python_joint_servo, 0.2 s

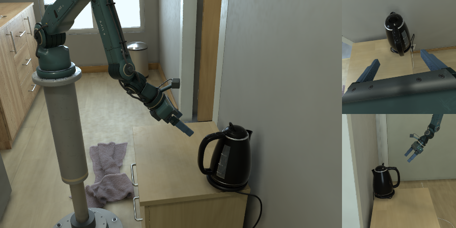R joints 53 51 115 -37 -10 123, 424 -288 276, 69 7 -72, 10 -99 0, 110. Camera 232 -1162 793, 15 87 -48, 99 -17 1
arm.servo_j([0.926, 0.891, 2.001, -0.645, -0.170, 2.143])
arm.gripper.move(0.110)

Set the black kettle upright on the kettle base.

finish()
